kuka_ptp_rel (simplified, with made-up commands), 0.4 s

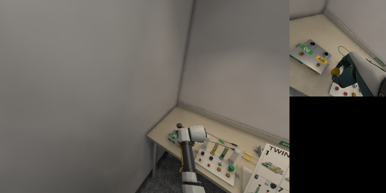R joints 30 -6 79 -25 -77 31, 589 -242 103, 0 0 -100, 86 -52 0, 11, tips 16 29 124, 15 67 125, 6 44 63, -10 43 56, -22 42 51. Torso joints 439. Base. Camera 83 10 719, 86 12 -49, 14 -99 0

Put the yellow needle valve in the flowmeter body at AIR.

PTP_REL {A1 4.90, A2 -1.88, A3 -11.06, A4 2.43, A5 7.89, A6 -5.65}
GRIP(0.0)
